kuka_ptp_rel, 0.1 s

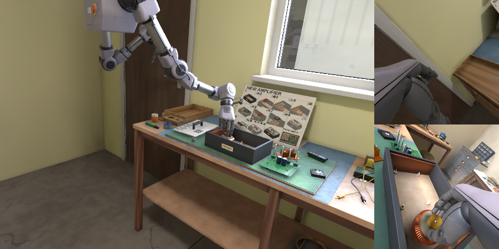R joints 27 1 42 -29 -91 130, 463 -386 77, 0 0 -100, -58 -82 0, 30, tips 11 24 124, 22 69 125, 5 68 125, -12 43 56, -28 40 51. L joints 3 19 133 16 -97 13, 440 320 353, 0 0 -100, -100 0 0, 96, tips 15 12 123, 26 -105 124, 5 -106 125, -16 -106 122, -40 -102 103. Torso joints 655. Base. Camera -432 -1283 536, 55 77 -32, 83 -56 7

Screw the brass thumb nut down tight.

R: PTP_REL {A1 -3.89, A2 -0.14, A3 5.49, A4 -2.62, A5 4.03, A6 -8.55}
R: GRIP(35.2)
R: SET_thumb({thumb_x 0.9, thumb_y 0.6, thumb_z 0.0})
R: SET_ring({ring_x 0.0, ring_y -0.2, ring_z 1.4})
R: SET_little({little_x 0.0, little_y -0.1, little_z 1.3})
L: PTP_REL {A1 0.09, A2 -0.11, A3 -0.06, A4 -0.07, A5 -0.02, A6 -0.08}
